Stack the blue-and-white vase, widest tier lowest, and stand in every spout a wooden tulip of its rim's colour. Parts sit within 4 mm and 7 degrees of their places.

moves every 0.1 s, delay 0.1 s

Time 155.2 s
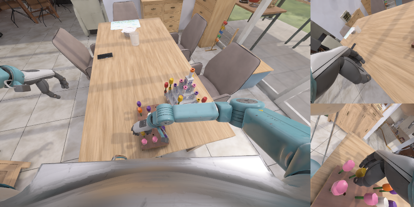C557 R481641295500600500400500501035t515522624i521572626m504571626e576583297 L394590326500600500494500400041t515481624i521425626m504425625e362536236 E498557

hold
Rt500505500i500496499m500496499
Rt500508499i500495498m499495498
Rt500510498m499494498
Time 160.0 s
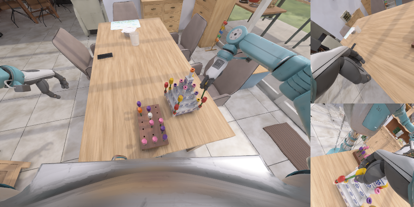C557 R565604346503600495423499436020t515528625i521564625m502563627e601552300 L394590326500600500494500400041t515481624i521425626m504425625e362536236 E498557

R500511500
R500511500t499503499i501500500m501500498
R500509500t499504499m501501498
R500506500t499506499m502502498
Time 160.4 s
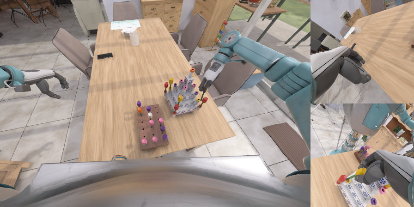C557 R565608346505600492423499436021t515528625i521564626m504565626e597554302 L394590326500600500494500400041t515481624i521425626m504425625e362536236 E498557

R500503500t500508498i499498500m501499497
R500502500t501509498i499497499m501496497
Rt501510497i498495498m500493497
hold
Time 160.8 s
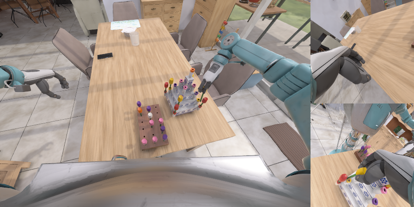C557 R565610346505600492423499436021t514530624i521565626m505567624e597554302 L394590326500600500494500400041t515481624i521425626m504425625e362536236 E498557

hold
Rt500501500i501498500m499497501
R500501500t500502500i501497500m498494501
R500506500t500503500i501496501m498492501
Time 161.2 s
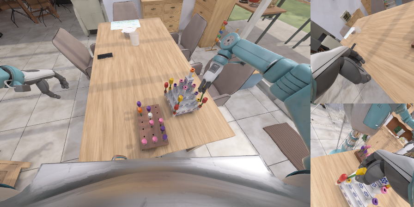C557 R565610346505600492423499436022t514529625i521565625m504566625e597555302 L394590326500600500494500400041t515481624i521425626m504425625e362536236 E498557

R500513500t500506499i501495500m499491500
R500517500t501509499i500495500m501491499
R500517500t501512498i499496499m502493497
R500513500
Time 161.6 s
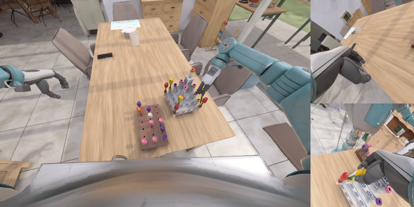C557 R565615346505600492423499436020t515527625i522562626m503562628e596557302 L394590326500600500494500400041t515481624i521425626m504425625e362536236 E498557

R499508500
Rt499505498i499504499m501504498
R500501500t500508496i499508499m502507498
Rt500509495i498508499m503508498
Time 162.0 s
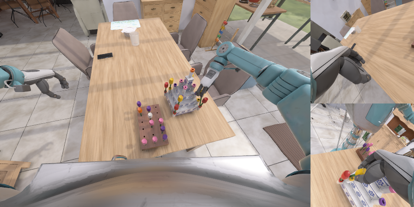C557 R565618346505600492423499436022t515528625i521565626m504565626e595558302 L394590326500600500494500400041t515481624i521425626m504425625e362536236 E498557

Rt500509495i499503499m502502497
Rt500505498i500496499m500495498
Rt499500502i501491500m499489499
Rt498497504
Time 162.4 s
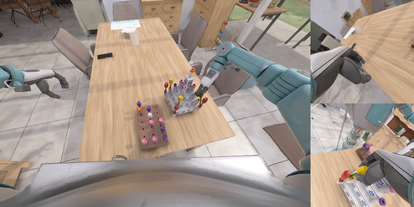C557 R565618346505600492423499436022t515533622i521570625m505570624e595558302 L394590326500600500494500400041t515481624i521425626m504425625e362536236 E498557

Rt499499504
Rt499500503m500496499
Rt500505500
Rt501509498i500498500m500499500
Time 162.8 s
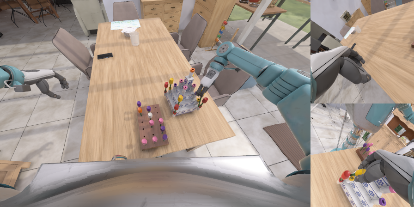C557 R565618346505600492423499436023t513526627i521564626m505564625e595558302 L394590326500600500494500400041t515481624i521425626m504425625e362536236 E498557

hold
hold
Rt500502497
Rt500498496
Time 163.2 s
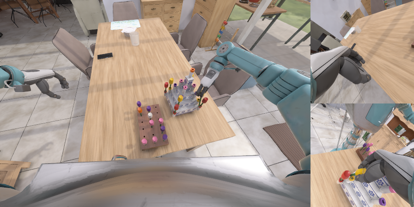C557 R565618346505600492423499436022t514529626i521565626m505566626e595558302 L394590326500600500494500400041t515481624i521425626m504425625e362536236 E498557

Rt500496496
Rt501502495m500497499
Rt501507499m499497500
Rt501510500i500498499m499496500
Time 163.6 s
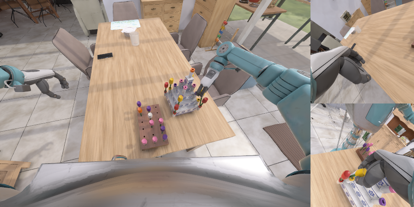C557 R565618346505600492423499436023t514525622i521563626m505564625e595558302 L394590326500600500494500400041t515481624i521425626m504425625e362536236 E498557

Ri500497499m498495500
Ri499496498m499494499
Ri499494498m500493497
Ri499493498m502492496
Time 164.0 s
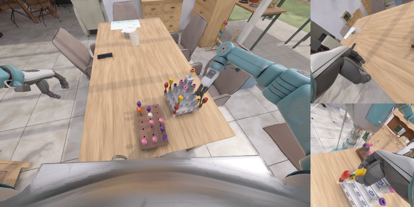C557 R565618346505600492423499436020t514527624i521563625m502563627e595558302 L394590326500600500494500400041t515481624i521425626m504425625e362536236 E498557

Ri500493498m503493496
hold
hold
Ri500501501m499501500
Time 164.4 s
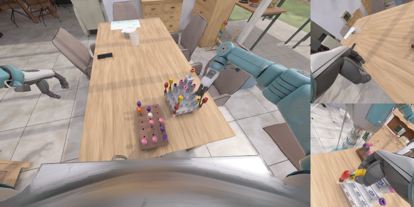C557 R565618346505600492423499436020t515526624i521561625m505561625e595558302 L394590326500600500494500400041t515481624i521425626m504425625e362536236 E498557

Ri500503501m498502500
Ri499503502m497502500
Rm497499499
Ri499496500m499495499
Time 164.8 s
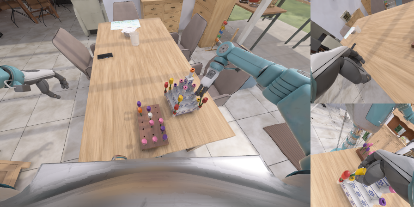C557 R565618346505600492423499436021t515530623i521566627m502566626e595558302 L394590326500600500494500400041t515481624i521425626m504425625e362536236 E498557

R500497501i499493498m502492498
R499493501
R499488501
R499484502t500507498e503490501
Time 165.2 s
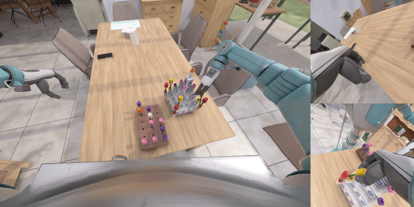C557 R565616346505600492423499436020t515528624i520564626m503563626e595558302 L394590326500600500494500400041t515481624i521425626m504425625e362536236 E498557

R498480503t500508498i500497499e502488502
R498478503e501490501
R499479501501500502500e506490497
R501482498503500503500t501508498e512493494
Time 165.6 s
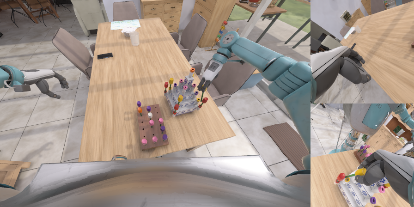C557 R564608347505600493423499436021t515528624i520564626m503563626e596554303 L394590326500600500494500400041t515481624i521425626m504425625e362536236 E498557

R502487497507500505500
R503490496509500506500
R503494495510500507500
R503497496509500507500
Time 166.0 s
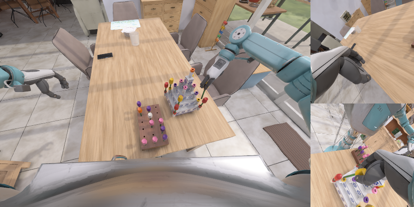C557 R565602346497600503423500436020t516528624i521564626m503563626e603552298 L394590326500600500494500400041t515481624i521425626m504425625e362536236 E498557

R502499497506500505500
R501500499503500503500
hold
R500500500
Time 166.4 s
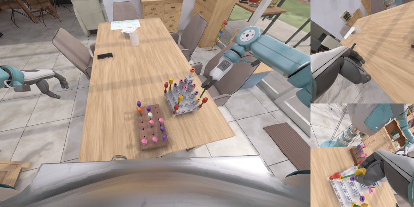C557 R565602345491599511423500436020t516528624i521564626m503563626e609552293 L394590326500600500494500400041t515481624i521425626m504425625e362536236 E498557

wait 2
R500505501500500501500
R500511501
R500514501500500501500
R500514500
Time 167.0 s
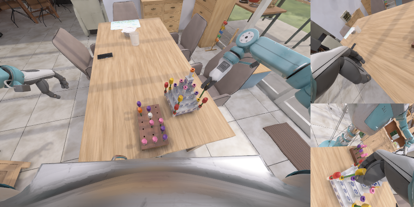C557 R565604346490599511423499436020t516528624i521564626m503563626e609553293 L394590326500600500494500400041t515481624i521425626m504425625e362536236 E498557

R500511500
R500508500
hold
R499502500
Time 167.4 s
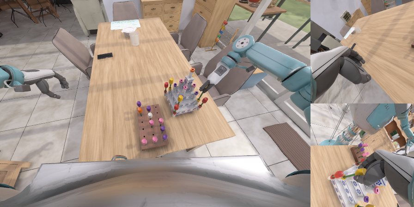C557 R565609346489599511423499436020t516528624i521564626m503563626e608555293 L394590326500600500494500400041t515481624i521425626m504425625e362536236 E498557

hold
R500500500
hold
hold
R500507500
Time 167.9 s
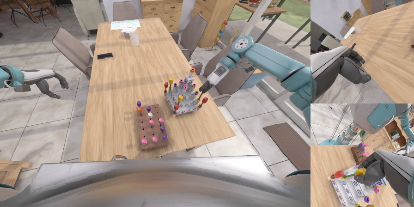C557 R565609346489599511423499436020t516528624i521564626m503563626e608556293 L394590326500600500494500400041t515481624i521425626m504425625e362536236 E498557

R500514500
R500517500
R500517500
R500513500
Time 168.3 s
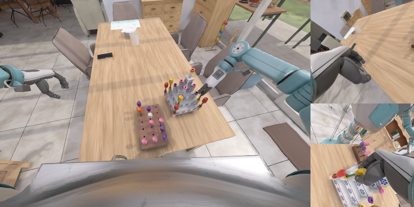C557 R565615346489599511424499436020t516528624i521564626m503563626e607558293 L394590326500600500494500400041t515481624i521425626m504425625e362536236 E498557

R500508500
R500503500
hold
hold
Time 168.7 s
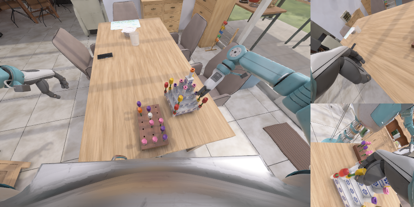C557 R565618346489599511423499436020t516528624i521564626m503563626e606559293 L394590326500600500494500400041t515481624i521425626m504425625e362536236 E498557

Rt500504499i500498499m500497499
R500499500t501500500i500499500m500499500
R500494500t500499500i500501500m500501500
R500488500t500498500i500502500m500502500e503492501
R500481500t499498500i500503500m500503500
